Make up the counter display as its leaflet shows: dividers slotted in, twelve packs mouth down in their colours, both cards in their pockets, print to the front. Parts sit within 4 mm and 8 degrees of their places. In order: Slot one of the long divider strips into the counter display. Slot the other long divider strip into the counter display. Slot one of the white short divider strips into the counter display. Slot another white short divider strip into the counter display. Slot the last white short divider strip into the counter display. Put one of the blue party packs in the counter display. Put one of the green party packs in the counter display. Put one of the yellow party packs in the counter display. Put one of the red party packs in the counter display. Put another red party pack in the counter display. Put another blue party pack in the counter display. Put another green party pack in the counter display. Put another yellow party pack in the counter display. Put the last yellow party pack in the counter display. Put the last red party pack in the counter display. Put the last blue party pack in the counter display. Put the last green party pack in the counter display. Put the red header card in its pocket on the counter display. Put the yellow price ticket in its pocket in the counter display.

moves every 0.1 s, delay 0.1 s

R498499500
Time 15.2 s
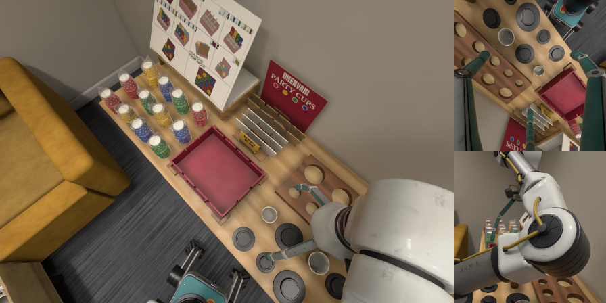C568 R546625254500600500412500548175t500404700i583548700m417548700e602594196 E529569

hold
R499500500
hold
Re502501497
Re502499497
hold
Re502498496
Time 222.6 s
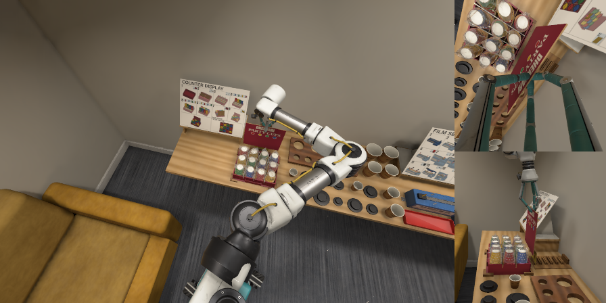C559 R554734424506598519522480596000t500493698i504503699m496503699e600653332 E441560

R498523493500500500500
R498515495
R498507494
R498501494
R498499495
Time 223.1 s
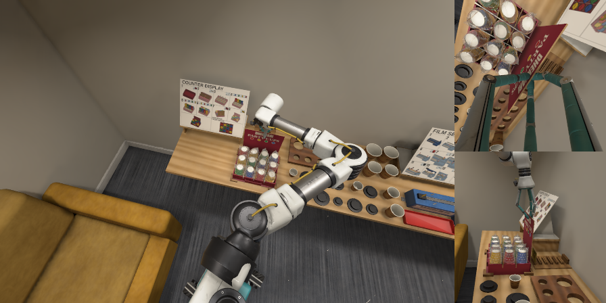C559 R554740422506598519522480596000t500493698i504503699m496503699e600654331 E441560

R495501498500500498500
R491503500499500496500
R488503501499500496500
R488501502
R493501501
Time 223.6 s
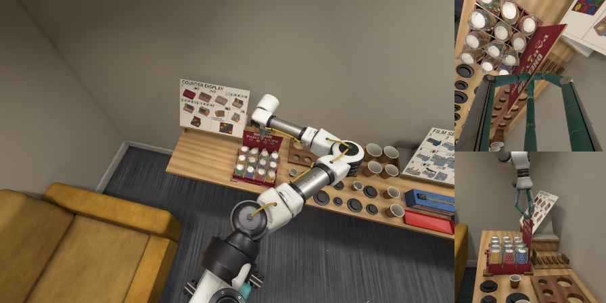C559 R552742422509598518521480596000t500493698i504503699m496503699e599653334 E441560

R498504499501500501500
R503513498501500502500
R506521498501500503500e501506499
R507526499e499506500
R506525500501500502500e499508501
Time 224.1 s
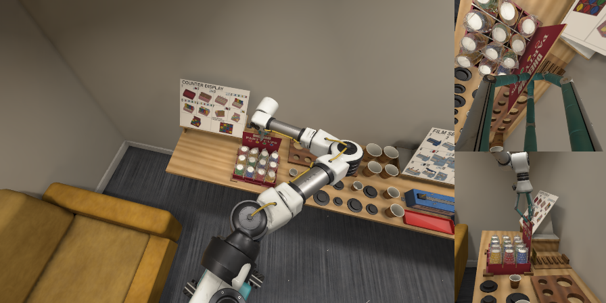C559 R552747422508598519522480596000t500493698i504503699m496503699e598653335 E441560

R504517499e498505504
R502508499e498503504
hold
hold
hold
Rt500523490
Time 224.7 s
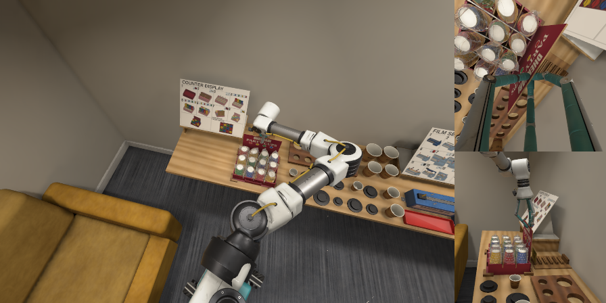C559 R553753422506598519522480595000t500493698i504503699m497503699e598655334 E441560

hold
R500499498
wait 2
Rt500520492i476485486m527483485
Rt500507496i490493493m511492492
Rt500493500i507503499m493503498
Rt500488501i513506501m487506500
R499499499t500487502
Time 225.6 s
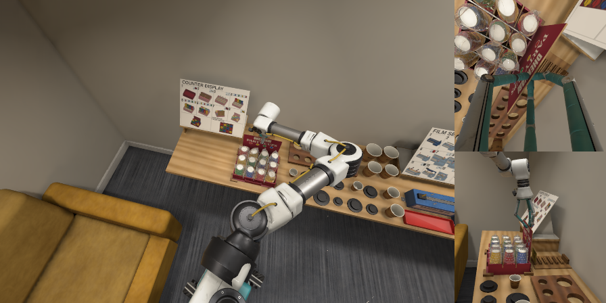C559 R553753422506598519522480595004t500490698i506504697m494504697e599655334 E441560

Rt500492502
Rt500498501m497502501
Rt500501500
R499493499
R499483499
R500477500499497500500
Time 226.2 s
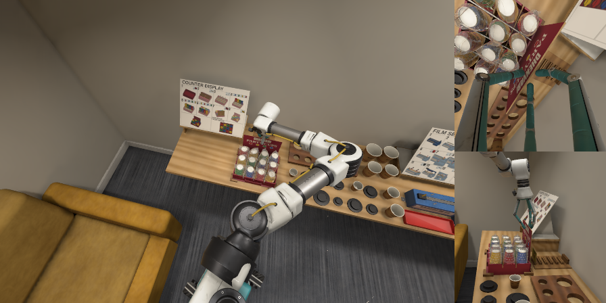C559 R553753422506598519522480595026t500480700i517509700m483510700e599655334 E441560

R502478503498491499500
R503485506496479497500
R503491507495465495500e495498509
R502494506494453493500e492497511
R502496505493447493500e492498512
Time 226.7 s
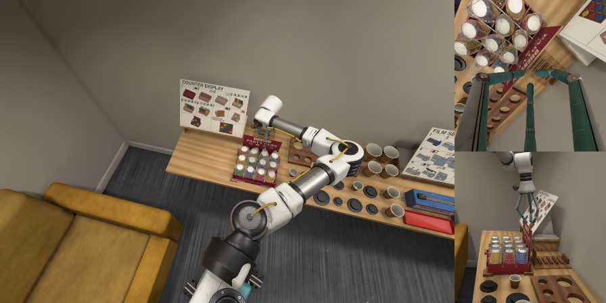C559 R554746424505598517501483598026t500480700i517509700m483510700e598653334 E441560

R502497505493445493500e491496513
R502497505493445494500e491499513
R502498505493445495500e490499514
R502497505493445496500e489500515
R502498505494445497500e489500515
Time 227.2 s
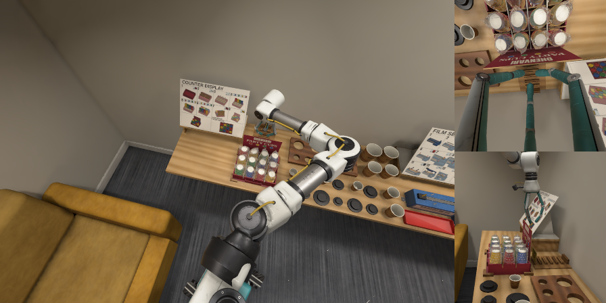C559 R555745426503599510429495570026t500480700i517509700m483510700e596652338 E441560

R503498505494445498500e490501513
R503498504494444499500e490503513
R502498504495444499500e489502514
R502499505495444500500e488503515
R502499505496445501500e488503515
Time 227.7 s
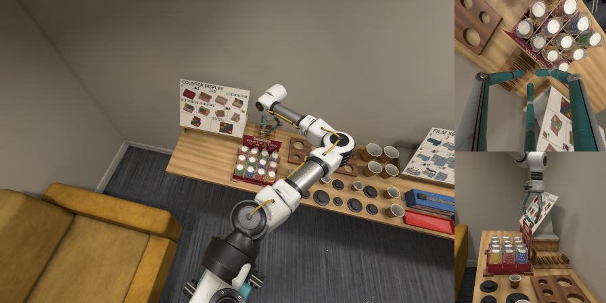C559 R556744428500600502401501487026t500480700i517509700m483510700e592652343 E441560

R502499505495445502500e487504515
R503500504496445502500e487504516
R502500504496444503500e486504516
R502501504497444504500e487504515
R502504505497453504500
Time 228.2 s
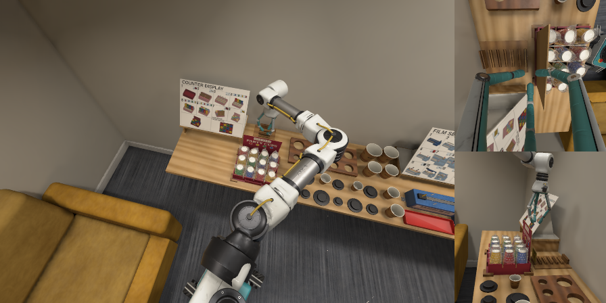C559 R557745430499600495436496424026t500480700i517509700m483510700e589653346 E441560

R503510506498468503500
R503523505499483501500
R502539502
R501553500
R500561499
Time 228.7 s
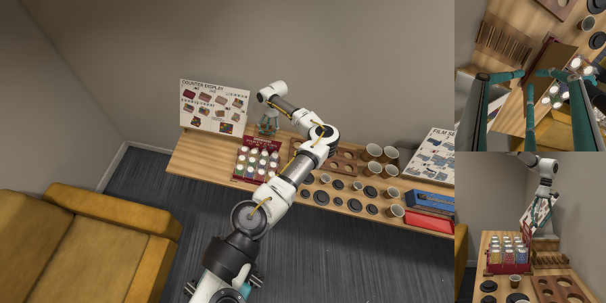C559 R559752432498600491477491403026t500480700i517509700m483510700e584654351 E441560

R500563499
R500563498
R500554498
R500541498
R500524498
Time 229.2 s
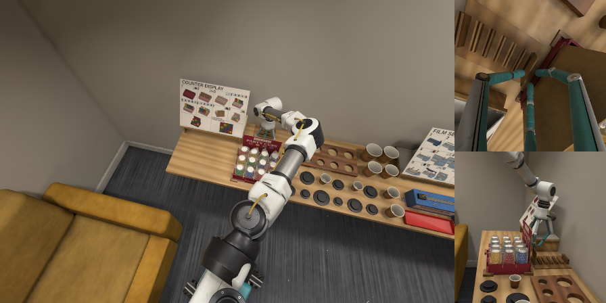C559 R559781432498600491477491403026t500480700i517509700m483510700e570657362 E441560

R500511497
hold
hold
hold
hold
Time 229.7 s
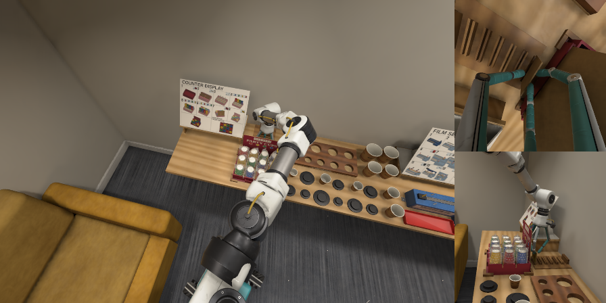C559 R559786433498600492477491403026t500480700i517509700m483510700e568658363 E441560

hold
R499497496
R499496495
hold
R499497495
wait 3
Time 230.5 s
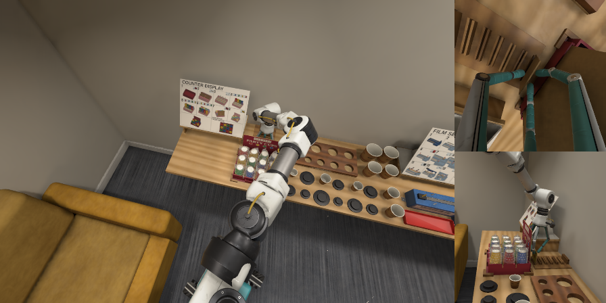C559 R559786432498600492477491403026t500480700i517509700m483510700e569657363 E441560

hold
hold
hold
hold
Rt500505500i495498500m505497500
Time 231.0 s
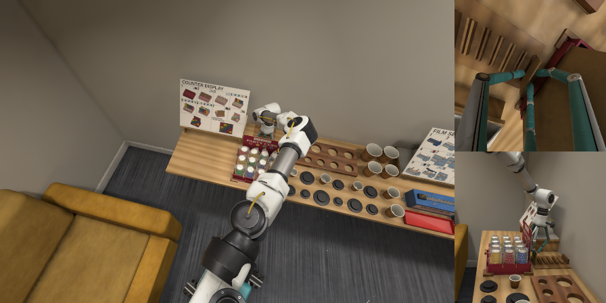C559 R559786432498600492477491403026t500480700i517509700m483510700e569657363 E441560

hold
Rt500505500i495497500m505497500
Rt500505500i496497500m505497500
Rt500505500i496497500m505497500
Rt500505500i495497500m505497500
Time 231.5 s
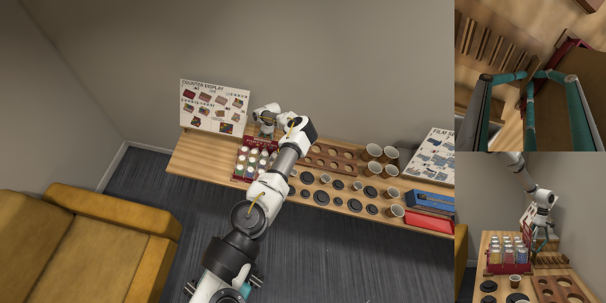C559 R559786432498600492477491403013t500487700i511506700m489506700e569657363 E441560

Rt500505500i495497500m505497500
Rt500501500i495497500m505497500
Ri495497500m501499500
Rt500510496i489493495m511493495
R500492497t500520492i480488489m521487489
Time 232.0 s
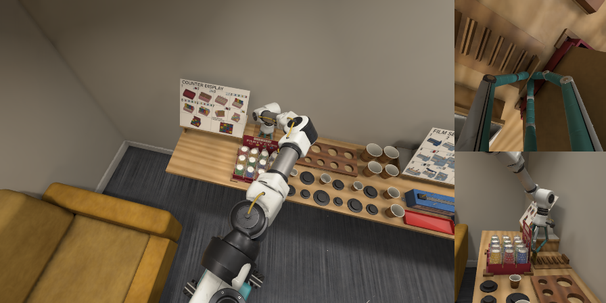C559 R559786432498600492477491403003t500490700i505503701m494504700e569657363 E441560

R500481497t500527488i471483483m531482482
R500466497
R500450497i472482483
R501439497t500523490
R501433498
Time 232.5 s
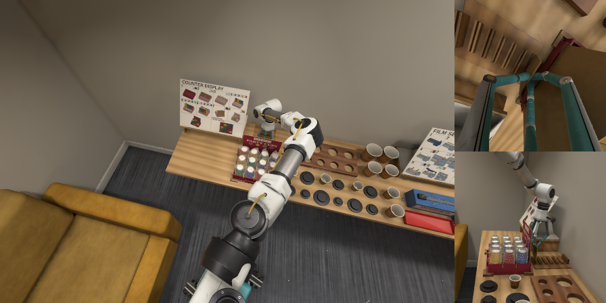C559 R559777432498600492477492403000t500493698i503503699m496503699e575656359 E441560

R501431499
R500431499
R500431499
R500431499e505499496
R497439489
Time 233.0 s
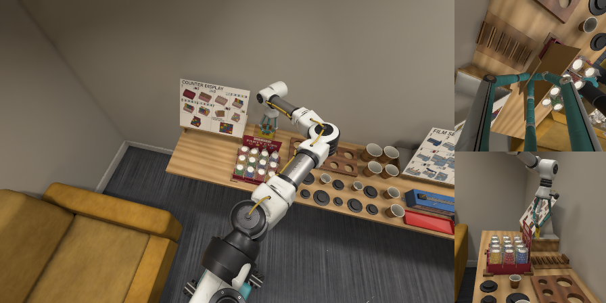C559 R559748433498600492477492403000t500493698i503503699m496503699e585651351 E441560

R491453472500500500500
R486471453
R483487440501500500500e528496465
R482501435e527498463
R482512436499500501500e522499467
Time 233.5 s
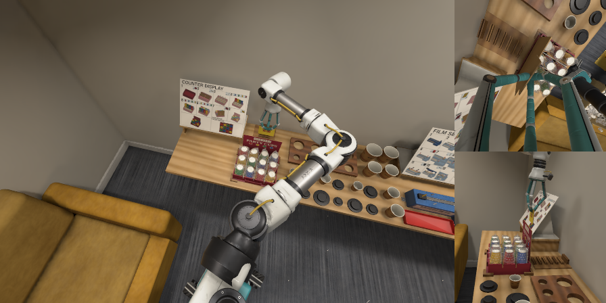C559 R555730418499600494477493403000t500493698i503503699m496503699e597649336 E441560

R482521438497500501500e518500471
R483527441e513500477
R483530442496500501500e511501480
R484532442e510501480
R483531443497500501500e508501483
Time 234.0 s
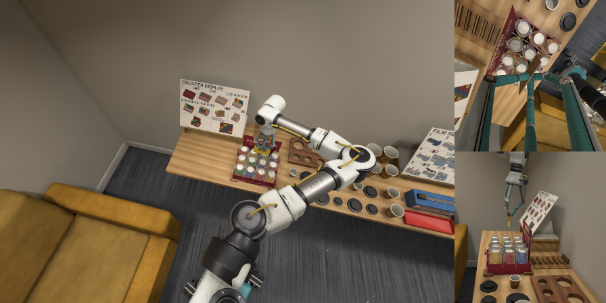C559 R548739395498600492477491403000t500493698i503503699m496503699e603649326 E441560

R483532442497500501500e508501483
R485537449499500501500e506502487
R488546460503500500500e503503494
R492555474509501498500e500509500
R495559485514500496500e499512505
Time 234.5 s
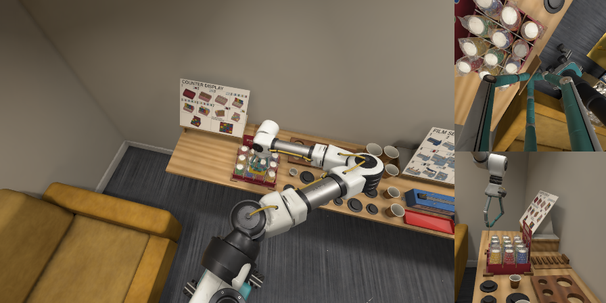C559 R542754372497599490477489403000t500493698i503503699m496503699e606649320 E441560

R496555491516500496500e499517506
R497542495514500497500
R497526497510500499500
R499512498
R499504499
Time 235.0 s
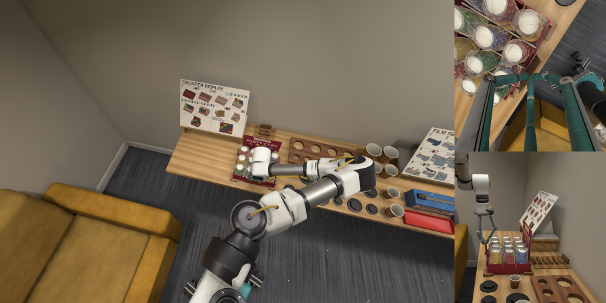C559 R541776369502600508476509403000t500493698i503503699m496503699e606655321 E441560

hold
hold
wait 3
R499499501
R499500502
hold
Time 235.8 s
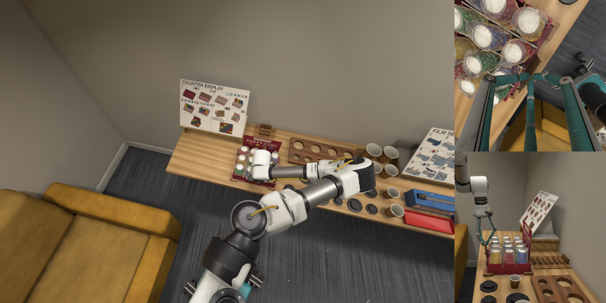C559 R541778370502599510476510403000t500493698i503503699m496503699e606655321 E441560

hold
hold
R499499499500500499500
R496500502499498494500
R493502504498497490500
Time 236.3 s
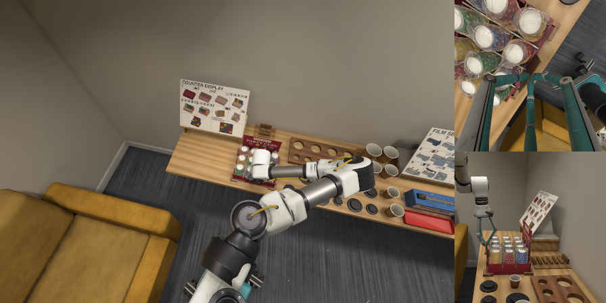C559 R541778370503599510477510403000t500493698i503503699m496503699e605655323 E441560

R493506505499497491500e481497538
R494509503501498494500e484495530
R495508501e488494521
R493506500503500499500e490496517
R494505501504500500500e492497512
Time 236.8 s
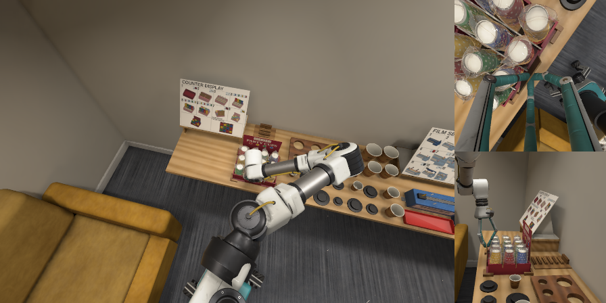C559 R540781372512599510481512403000t500493698i503503699m496503699e599654334 E441560

R498507501506500501500e495496507
R503510499508499503500e498494502
R507512498509499505500e501494497
R508513498509500506500e503495495
R508512498507500505500e503498495
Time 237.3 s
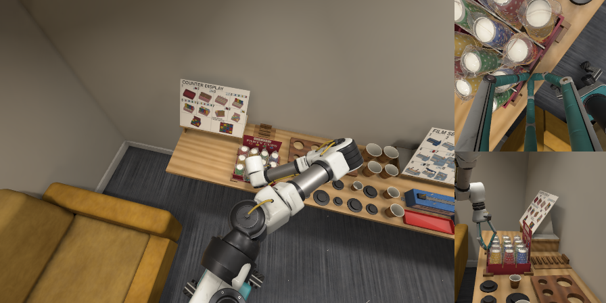C559 R540785373508598520481521404000t500493698i503504699m496504699e597652336 E441560

R505508499
hold
R500501500501500501500
hold
hold
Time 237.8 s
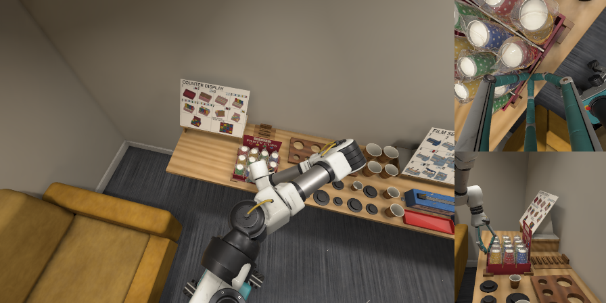C559 R542787373504597524480524405000t500493699i503504699m496504699e599651335 E441560

Rt500518493i479486489m523486488
Rt500506498i493495497m508495497
Rt500499500i501500500m499500500
Rt500499500i501501500m499501500
R499500500t500499500i501501500m499501500
Rt500498500i501501500m499501500
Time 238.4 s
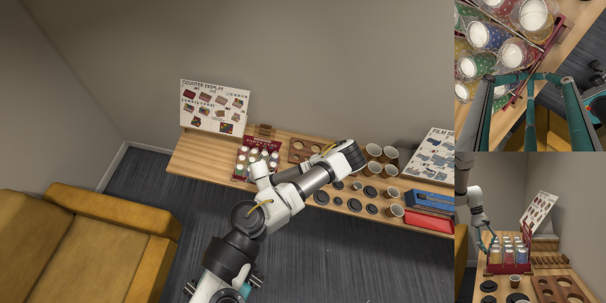C559 R542788373504597524479525405003t500490699i505505699m494505700e599651335 E441560

Rt500494500i506503500m494503500
Rt500491500i509504500m492504500
Rt500494500i508503500
Rt500498500i505501500
R499497499m498500500
